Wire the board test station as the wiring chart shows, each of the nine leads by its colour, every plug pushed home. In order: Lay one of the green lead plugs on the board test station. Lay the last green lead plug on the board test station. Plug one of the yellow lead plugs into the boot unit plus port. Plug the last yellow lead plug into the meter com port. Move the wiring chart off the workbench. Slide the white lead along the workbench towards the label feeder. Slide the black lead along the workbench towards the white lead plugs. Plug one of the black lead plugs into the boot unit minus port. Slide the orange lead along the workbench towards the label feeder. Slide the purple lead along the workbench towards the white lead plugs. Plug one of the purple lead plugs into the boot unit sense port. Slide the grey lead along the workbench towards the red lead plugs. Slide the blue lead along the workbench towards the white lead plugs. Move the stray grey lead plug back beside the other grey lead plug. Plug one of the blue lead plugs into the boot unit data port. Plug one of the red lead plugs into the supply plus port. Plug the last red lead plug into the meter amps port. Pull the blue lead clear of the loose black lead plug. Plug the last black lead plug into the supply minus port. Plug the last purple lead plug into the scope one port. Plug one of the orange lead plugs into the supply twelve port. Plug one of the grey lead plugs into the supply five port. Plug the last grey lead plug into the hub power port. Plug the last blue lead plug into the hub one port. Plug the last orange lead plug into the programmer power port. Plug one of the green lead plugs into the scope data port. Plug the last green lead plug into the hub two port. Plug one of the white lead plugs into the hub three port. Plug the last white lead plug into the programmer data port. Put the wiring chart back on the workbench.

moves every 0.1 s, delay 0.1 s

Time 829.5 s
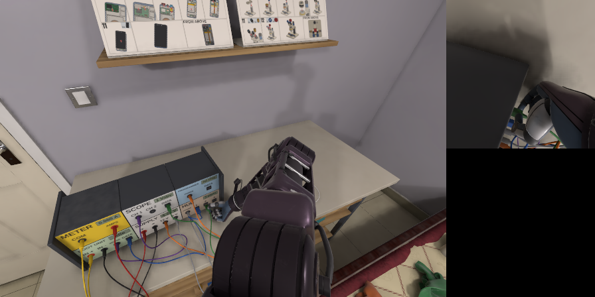C539 R483664354400506500506600495000t514528590i516545592m506537553r492534548l482534544e543575336 E434539

R498499499
hold
hold
hold
R500499497501500500500
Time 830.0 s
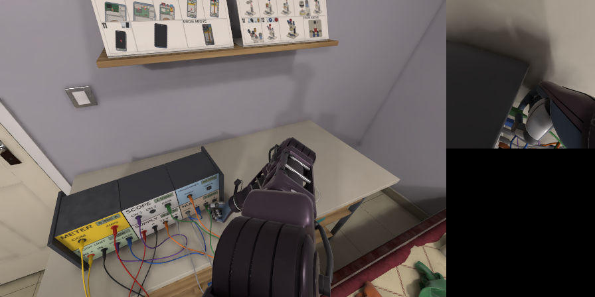C539 R483664354400506500506600496000t514529590i516545592m506537553r492534548l482534544e544576335 E434539

R501499495
R501499494
hold
hold
R500500499
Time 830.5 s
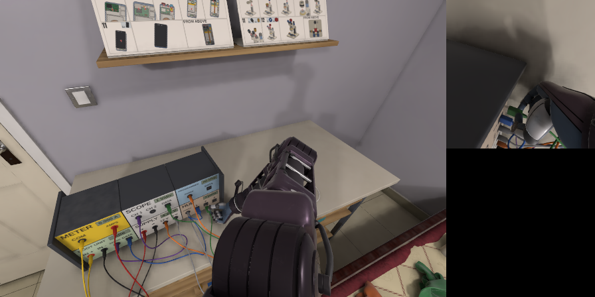C539 R484664352400506500506600497000t514529590i516545592m506537553r492534548l482534544e544575335 E434539

hold
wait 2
R499500500
R498501501
R497500502
R497500503
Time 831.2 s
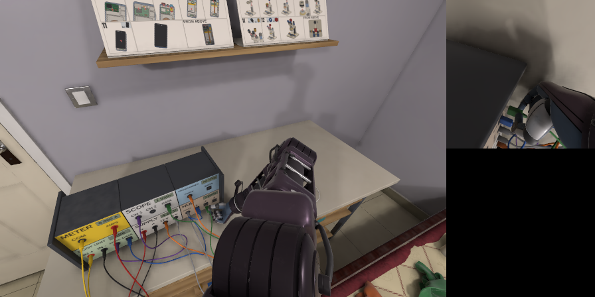C539 R483664353400506500506600497000t514529590i516545592m506537553r492534548l482534544e544576335 E434539

R498500502
R498499503
R497498503498500499500
R497498504497500498500
hold
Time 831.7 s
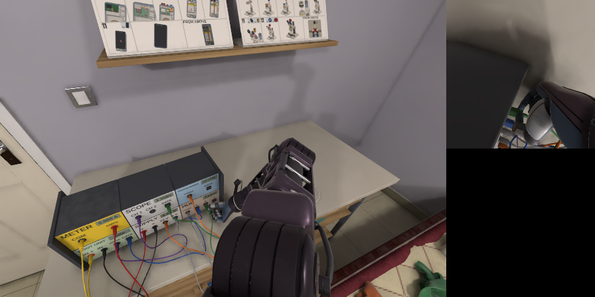C539 R483664354400507499507600495000t513529590i516545592m506537553r492534548l482534544e543576336 E434539

R498500499502500501500
hold
hold
hold
hold
